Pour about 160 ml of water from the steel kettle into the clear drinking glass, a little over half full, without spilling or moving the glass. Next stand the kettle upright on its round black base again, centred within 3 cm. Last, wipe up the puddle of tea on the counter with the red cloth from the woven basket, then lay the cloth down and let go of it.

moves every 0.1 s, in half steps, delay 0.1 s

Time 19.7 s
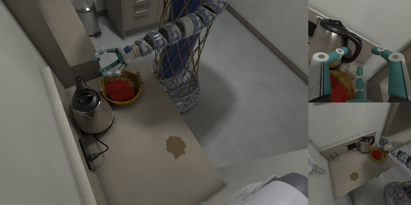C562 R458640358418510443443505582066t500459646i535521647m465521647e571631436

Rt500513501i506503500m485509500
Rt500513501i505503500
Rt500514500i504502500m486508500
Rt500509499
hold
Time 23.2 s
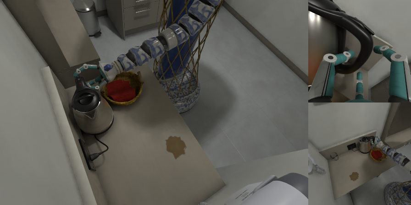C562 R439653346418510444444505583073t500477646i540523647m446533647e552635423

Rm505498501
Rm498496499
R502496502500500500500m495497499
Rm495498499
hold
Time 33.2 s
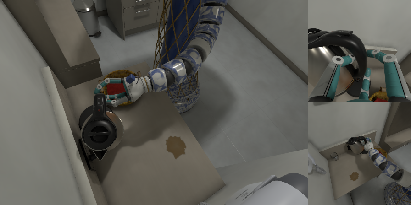C562 R467628316407513465471533590042t500489648i522514646m474542644e570624396

R547448458493504507500
R549462436497506507500m481497501e497494451
R552472420500508510500m479499502e493494431
R554474410504510511500m479498502
R552478410506512511500
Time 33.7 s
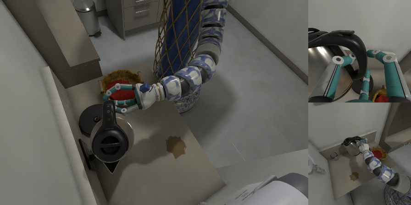C562 R477621305405510470474527593046t500491647i523515647m467546643e573621388

R552484410510512512500
R544488419512510510500
R534494429515508509500m501486502
R525498442519506508500m507482502
R516500450521504508500
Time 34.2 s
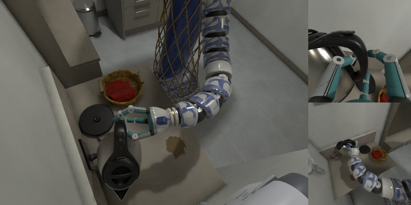C562 R486620287402505479480512597050t500491646i523515647m461549643e575616368

R510504459521504506500m505483502
R505506464521504506500i495496498
R504506466523504506500
R504508468523502506500m503484502
R504508470521502506500
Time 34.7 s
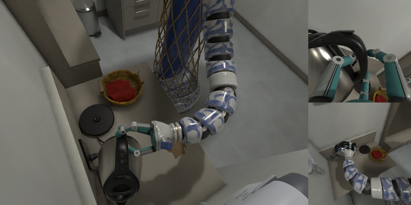C562 R488623278402504483483491598049t500491647i524515647m463548644e573612356

R501502472517502505500
R501502482514502503500
R502498490508502501500
R501494496
hold
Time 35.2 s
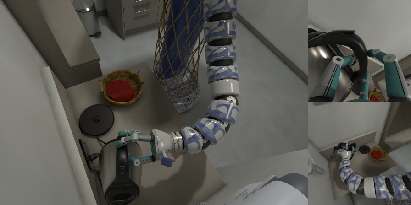C562 R488625273401503485485477596049t500491647i523515647m462547644e572608348

R502492500
hold
hold
hold
hold
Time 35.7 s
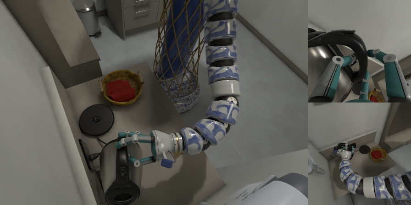C562 R488625272401504485485477596049t500491647i523515647m462547644e572607347

R501492504498500502500
hold
hold
R502490502
R502488500498500502500
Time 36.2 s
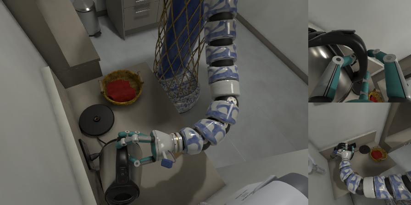C562 R488625272401503485485476596049t500491647i523515647m462547644e572607347

R500486498502500502500
R501484496504498501500
R501484494506498501500
R503482494506500501500
R503482494506500503500
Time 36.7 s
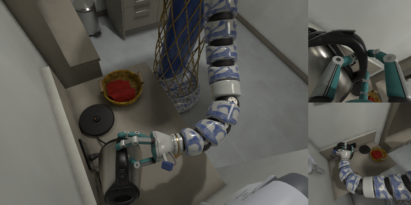C562 R488624271401504484484472595049t500491647i523515647m462546644e572607347

R503482494506500503500
R503484494
R503482494504500501500
R503482494504500501500
R503482496504500501500
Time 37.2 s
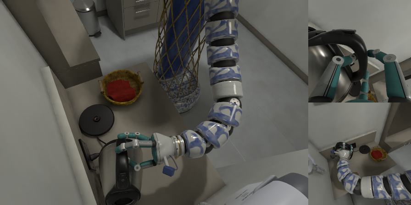C562 R488622269401503485485467593048t500491647i523515647m461545644e572605344

R503484496504500503500
hold
hold
R502490502
hold
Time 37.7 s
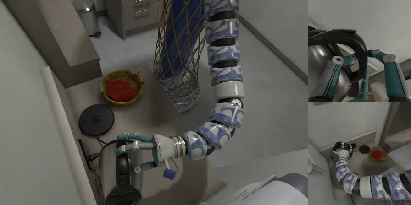C562 R489621268401503485485463592048t500491647i523515647m461545644e572604343

hold
hold
hold
hold
R501490504
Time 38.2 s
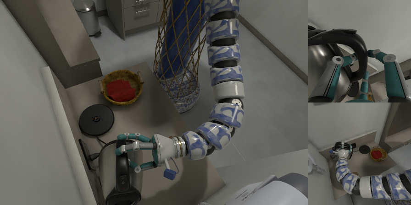C562 R489621268401503485485463592048t500491647i523515647m461545644e572603343

hold
hold
R501490504
hold
hold
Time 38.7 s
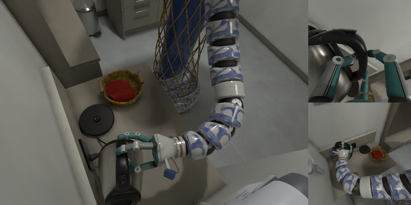C562 R489620268401503485485463592048t500491647i523515647m461545644e572604343

hold
hold
hold
hold
hold
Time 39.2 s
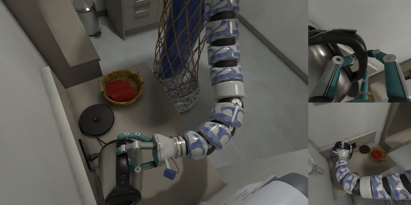C562 R489620268401503485485463592048t500491647i523515647m461545644e572604343

hold
hold
hold
hold
hold
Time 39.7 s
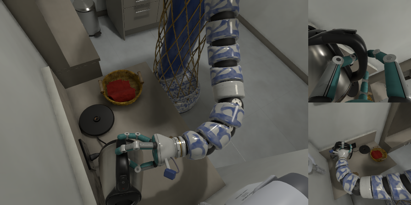C562 R489620268401503485485463592048t500491647i523515647m461544644e572604343

hold
hold
hold
hold
hold
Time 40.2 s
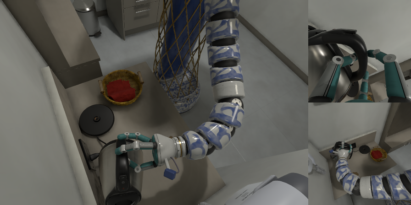C562 R489620268401503485485463592048t500491647i523515647m461544644e572604343

hold
hold
hold
hold
hold
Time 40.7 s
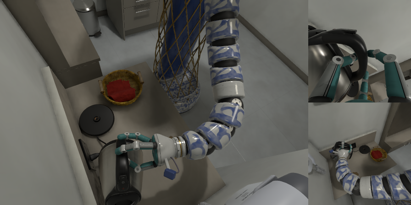C562 R489620268401503485485463592048t500491647i523515647m461544644e572604343

hold
hold
hold
hold
hold
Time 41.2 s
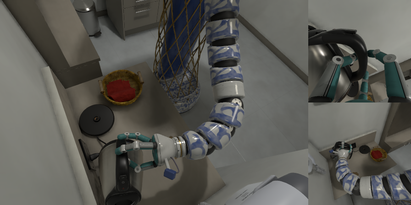C562 R489620268401503485485463592048t500491647i523515647m461544644e572604343

hold
hold
hold
hold
hold
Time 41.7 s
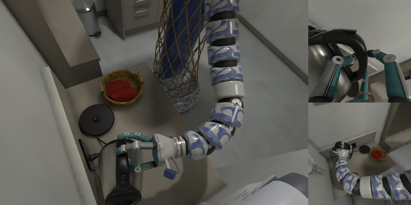C562 R489620268401503485485463592048t500491647i523515647m461544644e572604343

hold
hold
hold
hold
hold
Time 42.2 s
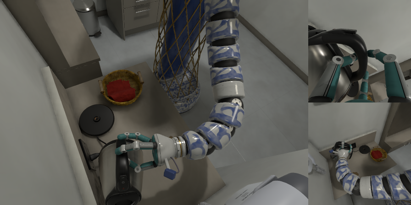C562 R489620268401503485485463592048t500491647i523515647m461544644e572604343

hold
hold
hold
hold
hold
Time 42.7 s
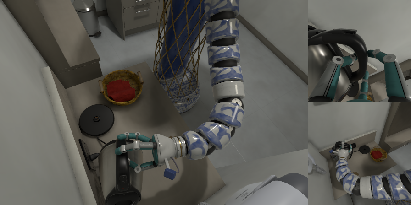C562 R489620268401503485485463592048t500491647i523515647m461544644e572604343

hold
hold
hold
hold
hold
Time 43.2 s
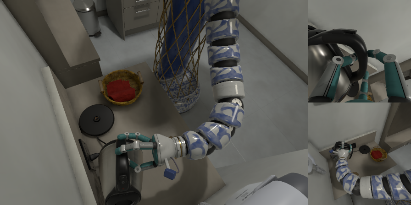C562 R489620268401503485485463592048t500491647i523515647m461544644e572604343

hold
hold
hold
hold
hold
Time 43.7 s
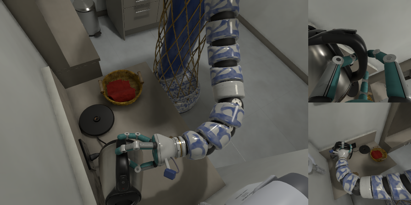C562 R489620268401503485485463592048t500491647i523515647m461544644e572604343

hold
hold
R499492504500500500500
R500490502502500500500
R500490500504498501500
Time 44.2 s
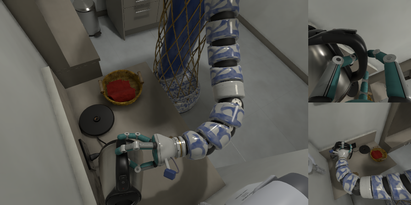C562 R489620268401503485485463592048t500491647i523516647m461544644e572604343

R498488500504498503500m505486501
R498488500506500503500
R498488500506500501500m506485501
R500488498506500501500
R498488498506500501500m507485501
